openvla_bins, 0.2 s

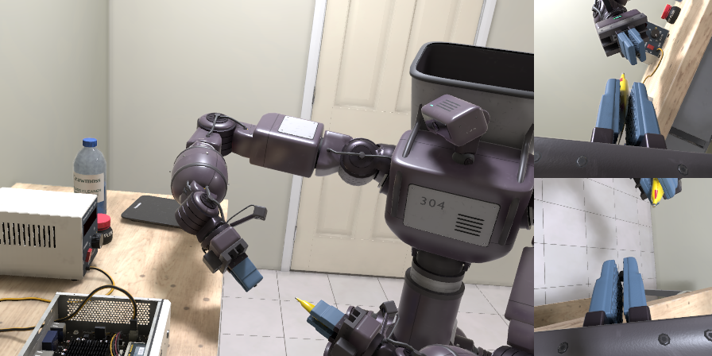R -30 199 989, 64 74 -22, 17 -41 -89, 6. L 95 248 928, -78 -49 38, -24 80 55, 10. Camera 1516, 10 -94 -34

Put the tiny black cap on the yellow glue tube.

152 130 116 89 118 105 17 128 128 128 128 128 128 27
